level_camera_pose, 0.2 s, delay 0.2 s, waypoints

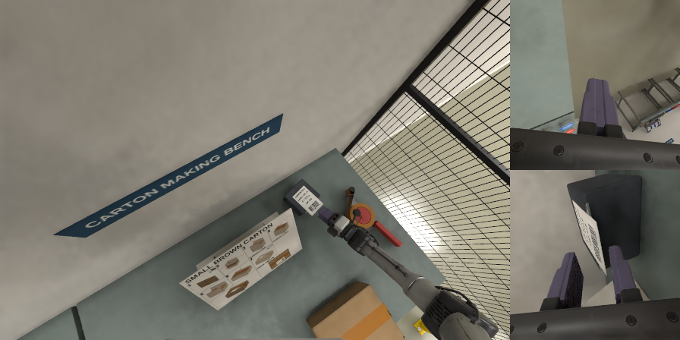R 285 892 154, -64 34 68, 23 94 -25, 32. L 112 710 -463, 4 86 -51, 37 -49 -79, 0. Base. Head 0 69. Camera 1844, 0 93 36, 100 0 0
R571723288436534568523594475032 L528677134504586449537451421000 B500500500 E500500

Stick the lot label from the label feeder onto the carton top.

R566725293436534568523594475032
